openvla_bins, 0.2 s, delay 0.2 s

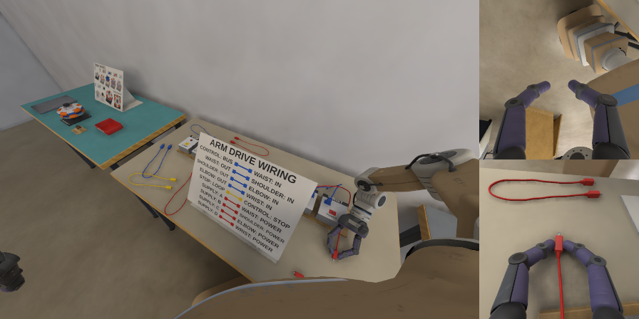R 351 337 579, -49 87 6, -80 -47 36, 10, tips 0 -14 147, 0 13 147. L -311 153 200, 4 83 55, 100 -3 -2, 28, tips 0 23 146, 0 -22 147. Base. Head -18 46. Camera 1487, 0 -69 -72

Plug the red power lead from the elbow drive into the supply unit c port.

131 112 118 131 126 128 0 128 133 124 128 122 121 128 128 128 128 128 128 58 128 128 128 128 128 128 128 128 128 128 128
